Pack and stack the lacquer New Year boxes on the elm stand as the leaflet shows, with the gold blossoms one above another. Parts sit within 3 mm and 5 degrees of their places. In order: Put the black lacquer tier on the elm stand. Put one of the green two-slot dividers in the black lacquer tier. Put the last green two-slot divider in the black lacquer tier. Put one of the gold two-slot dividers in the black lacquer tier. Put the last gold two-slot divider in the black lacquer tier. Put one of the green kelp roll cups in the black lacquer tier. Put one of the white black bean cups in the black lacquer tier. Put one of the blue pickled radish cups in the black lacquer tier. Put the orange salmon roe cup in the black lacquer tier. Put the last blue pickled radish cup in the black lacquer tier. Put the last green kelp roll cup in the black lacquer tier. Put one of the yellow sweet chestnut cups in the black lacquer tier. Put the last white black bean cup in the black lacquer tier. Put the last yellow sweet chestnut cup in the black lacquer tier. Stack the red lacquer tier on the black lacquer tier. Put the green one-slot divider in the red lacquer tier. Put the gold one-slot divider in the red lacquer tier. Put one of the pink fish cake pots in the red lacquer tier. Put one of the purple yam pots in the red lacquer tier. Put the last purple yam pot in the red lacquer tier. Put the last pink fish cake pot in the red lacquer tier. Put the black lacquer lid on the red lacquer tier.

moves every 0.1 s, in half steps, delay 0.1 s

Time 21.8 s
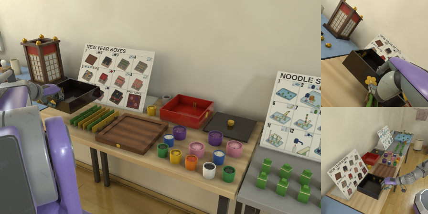C527 R388629507511592538529460587002t516539621i521560622m503554622r488554619l473556607e389587440

R584496455
R584500455i500491498l500498500
R584502455504500500500
R584506455
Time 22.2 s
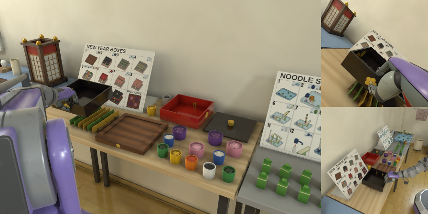C527 R406628498512591540528459587003t515539622i521560622m504553622r488554619l471556607e405587430

R585506453
R584506455504500500500
R584508455505500498500
R584510455
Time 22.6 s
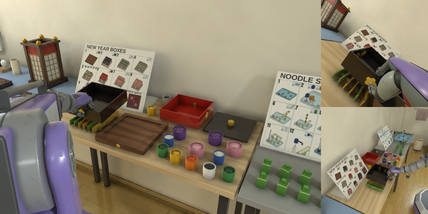C527 R421630490511591541528458586003t515539622i521559622m504553622r488554619l472555607e420589420

R584510455503500499500t500519491i499494498l501500500
R584512455504500500500
R582512454
R582512454505500498500
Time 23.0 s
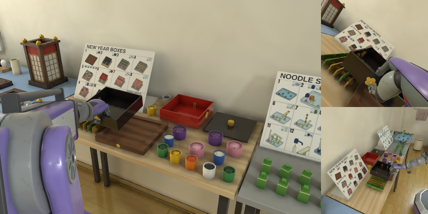C527 R439633481511590543528456585003t515539622i521560622m504553622r488554619l472555607e435591410

R581512457
R569514463
R550512472
R531508481
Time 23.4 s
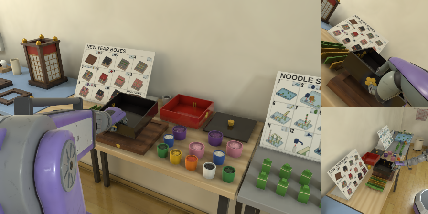C527 R455636472511589545527454585003t515538621i520560622m504553622r488554619l472555607e448594402

R516502490
R506496496503500499500
hold
hold
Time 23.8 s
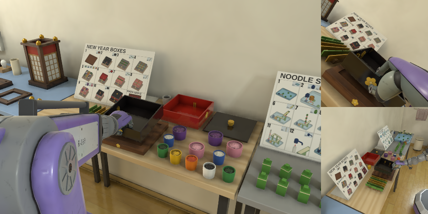C527 R461638469511589545527454584003t515538621i520560622m504553622r488554619l472555607e452596399

hold
hold
hold
R500494500
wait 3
